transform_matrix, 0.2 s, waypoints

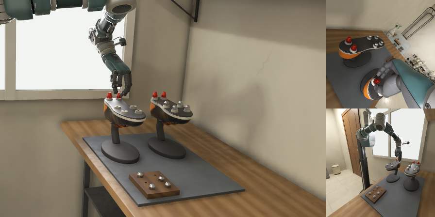R 530 -138 211, 0 1 -100, 11 -99 -1, 23, tips 15 28 125, 24 66 125, 7 66 125, -10 40 66, -21 40 59. Base. Camera -385 -1273 533, 69 68 -25, 72 -69 10
matrix: 0.993 0.115 0.005 0.530 0.115 -0.993 0.006 -0.138 0.005 -0.005 -1.000 0.211; gripper: 0.023; thumb: 0.015 0.028 0.125; index: 0.024 0.066 0.125; middle: 0.007 0.066 0.125; ring: -0.010 0.040 0.066; little: -0.021 0.040 0.059
base: 0.000 0.000 0.000

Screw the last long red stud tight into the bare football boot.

matrix: 0.836 0.548 -0.002 0.530 0.548 -0.836 0.007 -0.138 0.002 -0.007 -1.000 0.199; gripper: 0.024; thumb: 0.014 0.028 0.125; middle: 0.007 0.067 0.125; ring: -0.010 0.041 0.066
base: -0.001 0.000 0.000
